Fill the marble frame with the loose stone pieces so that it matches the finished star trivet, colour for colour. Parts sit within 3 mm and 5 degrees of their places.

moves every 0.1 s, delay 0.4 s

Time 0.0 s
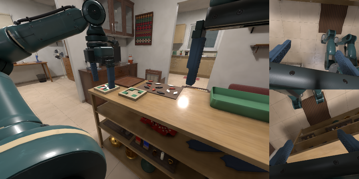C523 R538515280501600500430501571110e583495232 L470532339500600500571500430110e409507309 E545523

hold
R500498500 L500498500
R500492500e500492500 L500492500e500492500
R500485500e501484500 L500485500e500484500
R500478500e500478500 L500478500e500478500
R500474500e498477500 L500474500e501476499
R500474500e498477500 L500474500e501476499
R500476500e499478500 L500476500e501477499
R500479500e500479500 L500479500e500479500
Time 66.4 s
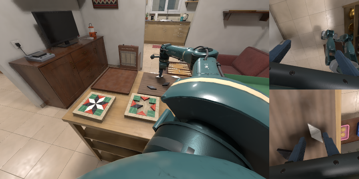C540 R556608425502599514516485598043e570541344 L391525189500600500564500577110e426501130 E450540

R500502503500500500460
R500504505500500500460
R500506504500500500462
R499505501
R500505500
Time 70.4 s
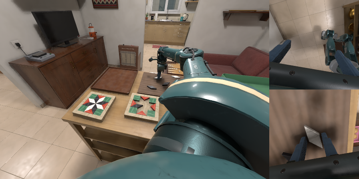C540 R553613421500600500517500599037e561543348 L391525189500600500564500577110e426501130 E450540

hold
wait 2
R500495500
R500490499
R497483493500498500500
R493480486500496500500
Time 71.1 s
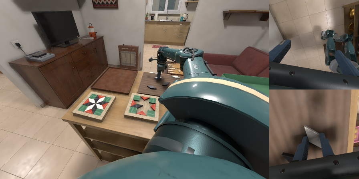C540 R553613421500600500517500599028e561543348 L391525189500600500564500577110e426501130 E450540

R487480474500494500500
R482483464499491500500
R478488457499489500500
R477493454499489500500
R477497453499489501500
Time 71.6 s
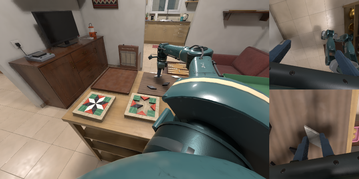C540 R551606417500600501513499599028e567541346 L391525189500600500564500577110e426501130 E450540

R477499453499488501500
R476500453499488500500e514506486
R476501453499488500500e510507489
R476501453499489500500
R476501453499489500500
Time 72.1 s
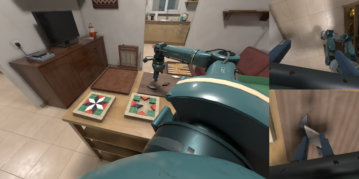C540 R539601394500600501493499600028e583541335 L391525189500600500564500577110e426501130 E450540

R477501453499488500500
R476501453499488500500
R476502453498489500500
R477504453498489500500
R478507455499489500500
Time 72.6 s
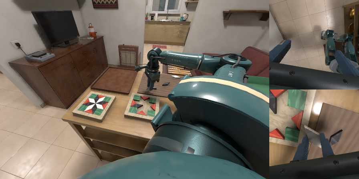C540 R526601369500600501472499596028e589543330 L391525189500600500564500577110e426500130 E450540

R479509459499490500500
R484511469499492500500
R490512480499494500500
R496510490
R498506497
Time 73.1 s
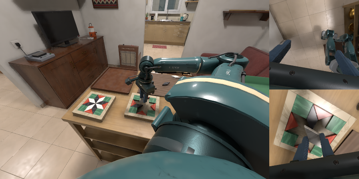C540 R515602347500600501455499589028e588542331 L391525189500600500564500577110e426500130 E450540

hold
hold
hold
R501501501
R501503501
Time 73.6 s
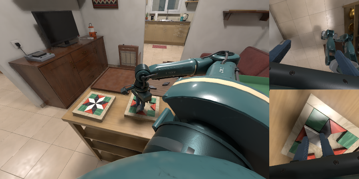C540 R510607338500600500447500585028e584542335 L391525189500600500564500577110e426500130 E450540

R500504500500501500500
R500504500
R500504500
R500504500
R499504500
R499503499
hold
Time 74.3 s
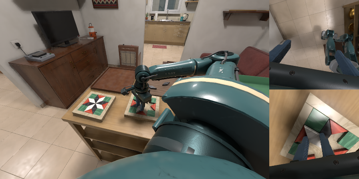C540 R510609338500600500448501585028e584542335 L391525189500600500564500577110e426500130 E450540

hold
hold
R500500500500500500514
R500500500500500500509
hold
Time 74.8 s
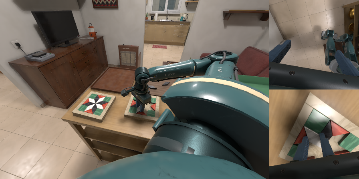C540 R510610338500600500448500585028e583542335 L391525189500600500564500577110e426500130 E450540

hold
hold
hold
R500496500
R501492501501500500506
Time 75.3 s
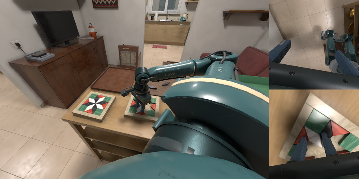C540 R510610338500600500448500585037e583542335 L391525189500600500564500577110e426500130 E450540

R506488507502501500500
R513486514503502499500
R522487525503504499500e518506483 Le499500500
R531489534503506499500
R536492540503507499500
R539495542504507499500
R539498543504507499500e514506482
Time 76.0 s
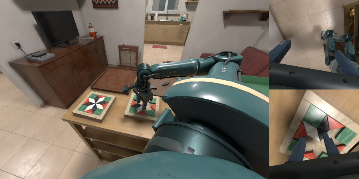C540 R512607340501600502449499586043e586542333 L391525189500600500564500577110e427500130 E450540

R540499543504508499500e510506486
R540500543504508499500e507503490
R540500543504508499500e505501493
R539500543504507499500e502502497
R539500544505507500500
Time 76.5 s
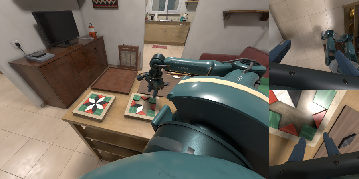C540 R532602361503600508460494591043e596545322 L391525189500600500564500577110e426501130 E450540

R539500544505508500500
R539499543505508499500
R539499543505507499500e493499510
R539499544505507500500e490500514
R539501544505507500500e488498515
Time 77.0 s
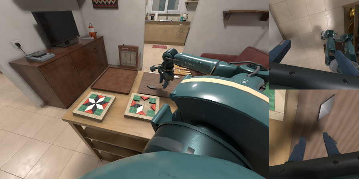C540 R553602384505599514473488596043e598546319 L391525189500600500564500577110e426501130 E450540

R539503544505508500500e484495520
R536506542505507500500
R533508538504506500500
R525510530504505499500
R517511521505503499500
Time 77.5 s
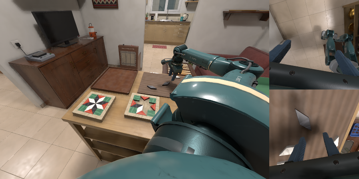C540 R575603406507598520487481597043e594545324 L391525189500600500564500577110e426501130 E450540

R507507511504502499500
R502502504
hold
hold
R501502503500500500460
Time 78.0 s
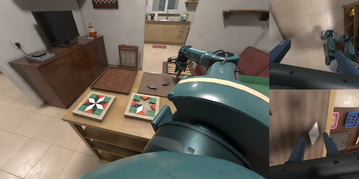C540 R591607423510596525496475597043e583542335 L391525189500600500564500577110e426501130 E450540

R504504505500500500460
R503505505500500500460
R501504502
R499504500
R500505500
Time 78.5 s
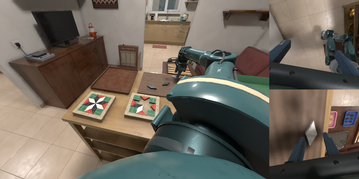C540 R591608424510596527497473596041e582542336 L391525189500600500564500577110e426501130 E450540

R500504500
R500503500
R500503500
R500503500
R498502497
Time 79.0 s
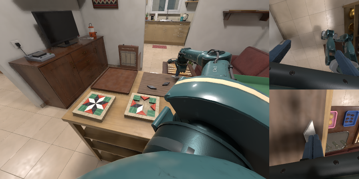C540 R592610426510596527497473596000e580542338 L391525189500600500564500577110e426501130 E450540

R497502494
R497502490
R496502487
R495502486
R494502486
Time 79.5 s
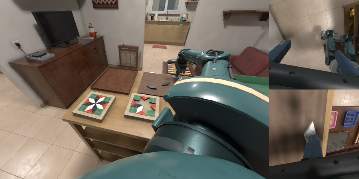C540 R592611425510596527497473596000e580542338 L391525189500600500564500577110e426501130 E450540

R494502486
R495502486e511506489
R496502488
R497501491
R499498495
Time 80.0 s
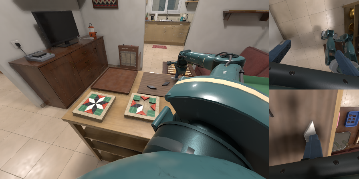C540 R589611419510596527497473596000e588543331 L391525189500600500564500577110e426501130 E450540

R500495498499500500540
R499492499496499502540
R498493499492499503539
R498496499491500503500
R499500498491500503500
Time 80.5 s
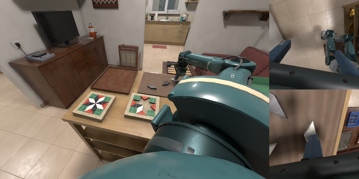C540 R588611414511596527497473596000e592544326 L391525189500600500564500577110e426501130 E450540

R499501498491500503500
R499501498491500503500
R498501498491500503500
R499501498491500503500
hold
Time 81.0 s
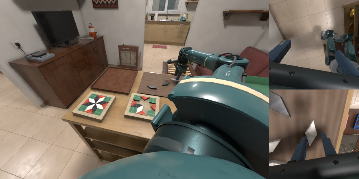C540 R587609413506599515498485599040e588543331 L391525189500600500564500577110e426501130 E450540

hold
hold
hold
R500503501500499500500
R500507500500498500500
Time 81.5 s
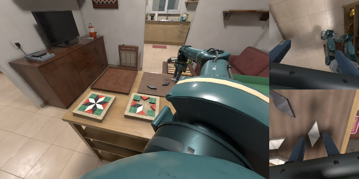C540 R586609412500600500498500600043e579541339 L391525189500600500564500577110e426501130 E450540

R500509500
R500508500500499500494
R499505500
hold
R500501500
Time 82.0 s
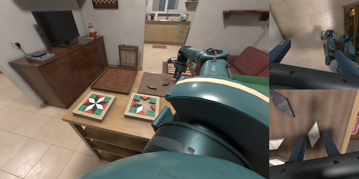C540 R586610412500600500497500600043e578542339 L391525189500600500564500577110e426501130 E450540

R500501500500500500483
hold
hold
hold
hold
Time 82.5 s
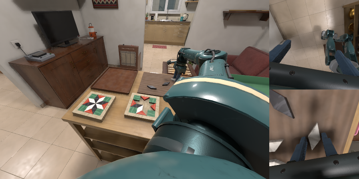C540 R586613412500600500496500600037e578542340 L391525189500600500564500577110e426501130 E450540

hold
R500495500
R499489499
R494484495500501500500
R486481489499502500500
R476481480499503501500
R467483473500503501500
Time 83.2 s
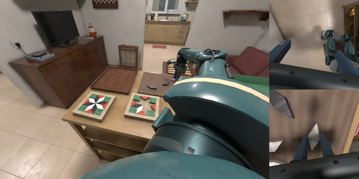C540 R586613412500600500496500600028e578542339 L391525189500600500564500577110e426501130 E450540

R461487469500504500500e521508479
R458492466499504500500e515509484
R456498465499504501500e511506488
R456500465499504501500e508505490
R456501465499505501500
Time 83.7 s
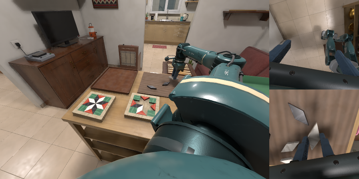C540 R578604406500600500499500600028e588543331 L391525189500600500564500577110e426501130 E450540

R456501465498505501500
R457501464498504500500
R456501464499504500500
R456501465499504501500e494499507
R457501465499504501500e491500510
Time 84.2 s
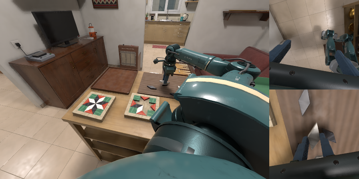C540 R553601387500600501508498600028e594547324 L391525189500600500564500577110e426501130 E450540

R456502465499504500500
R457504466499505500500
R459506467499505500500
R463509470499504501500
R472511477499502501500
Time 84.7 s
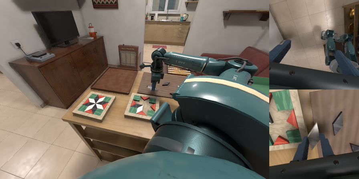C540 R533601371500600501515499599028e592545327 L391525189500600500564500577110e426501130 E450540

R482512485499502500500
R491509493
R497506498
hold
hold
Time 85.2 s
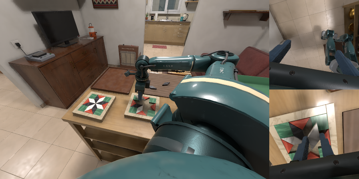C540 R510605353500600500522499597028e582542336 L391525189500600500564500577110e426501130 E450540

hold
R500502499
R501504499
R501505499
R501504499
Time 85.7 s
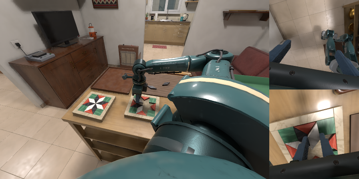C540 R508608352501600500524500597028e580541338 L391525189500600500564500577110e426501130 E450540

R501504500
R500505500
R499504501
R499503501
hold
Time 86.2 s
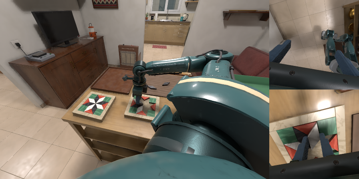C540 R508609351501600500523500597028e580541338 L391525189500600500564500577110e426501130 E450540

hold
R500500500500500500514
R500500500500500500509
hold
hold
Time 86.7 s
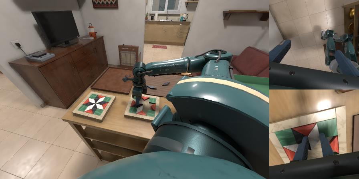C540 R508611351500600500523500597028e580541338 L391525189500600500564500577110e426501130 E450540

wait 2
R500496500
R501492500500500500506
R504488505
R508486513500499501500
R515487523500498500500
R522489532500497500500
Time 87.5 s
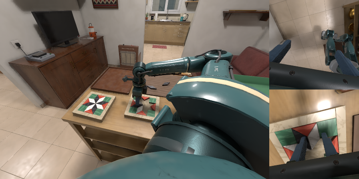C540 R508611351501600500523500597037e580541338 L391525189500600500564500577110e426501130 E450540

R526492537500497500500
R527495539500497500500
R528499540501497500500
R527503540501497500500
R526507538501497500500
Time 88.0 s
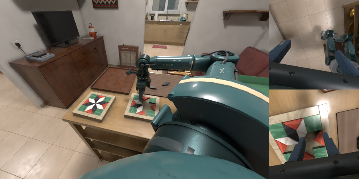C540 R514604360500600500521500598043e584542335 L391525189500600500564500577110e426501130 E450540

R524510535501497500500
R518512527501498499500
R511513518
R506509509500499500500
hold
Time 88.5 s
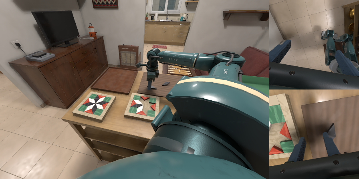C540 R529604381500600500515500599043e586542333 L391525189500600500564500577110e426501130 E450540

hold
hold
R499503500
R499507500
R500508500
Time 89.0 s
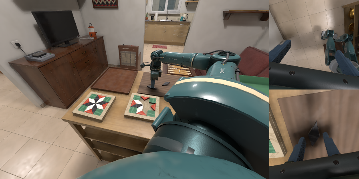C540 R535609389500600499513501599043e584542335 L391525189500600500564500577110e426501130 E450540

R500507500500499500494
R500505500
R500503500
hold
hold
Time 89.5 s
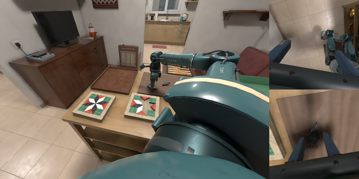C540 R535611389500600500513500599043e584542335 L391525189500600500564500577110e426501130 E450540

R500500500500500499483
hold
hold
hold
hold
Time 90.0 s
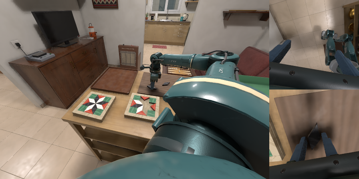C540 R535613389500600500512500599037e584542335 L391525189500600500564500577110e426501130 E450540

hold
R500496500
R500490499500501500500
R498484495500503501500
R496481488500506500500
R493481478500510500500
R491484470500514500500
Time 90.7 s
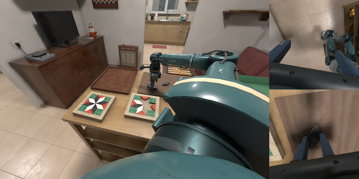C540 R535612389501600500512500599028e583542335 L391525189500600500564500577110e426501130 E450540

R489489464499517500500
R488493462499518500500
R488497461499518500500
R488499461499519500500
R488500461499519500500e505505493
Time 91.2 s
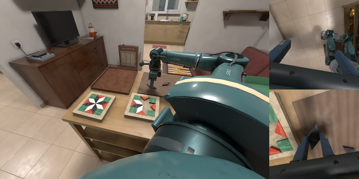C540 R532603381500600501526499596028e588542331 L391525189500600500564500577110e426501130 E450540

R488501461499519500500
R487502461499519501500
R488504462499518500500
R489506464499517500500
R489508467499516500500
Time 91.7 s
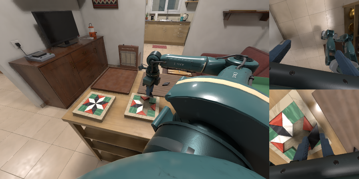C540 R525601358501600501560499580028e592543327 L391525189500600500564500577110e426501130 E450540

R492511474499513500500
R495512483499508500500
R497509492499504500500
R499505497
R500503500
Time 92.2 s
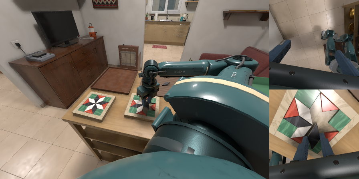C540 R519604341500600500581499559028e592543327 L391525189500600500564500577110e426501130 E450540

hold
hold
hold
hold
R499501500500501500500
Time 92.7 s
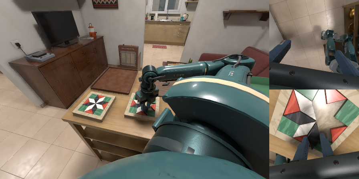C540 R517608336500600499585500553028e591542328 L391525189500600500564500577110e426501130 E450540

R499503500
R500504500
R500504500
R500505500
R500504500
R500503499
hold
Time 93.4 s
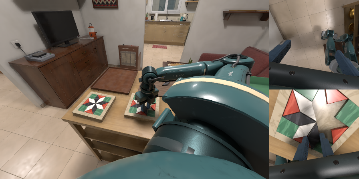C540 R517609336501600499585500552028e590542329 L391525189500600500564500577110e426501130 E450540

hold
hold
R500500500500500500514
R500500500500500500509
hold
hold
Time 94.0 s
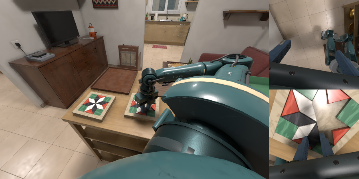C540 R517611336501600499585500552028e590542329 L391525189500600500564500577110e426501130 E450540

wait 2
R500496500
R502492501500500500506
R507488504
R513486509501499500500
R524487517e518507477
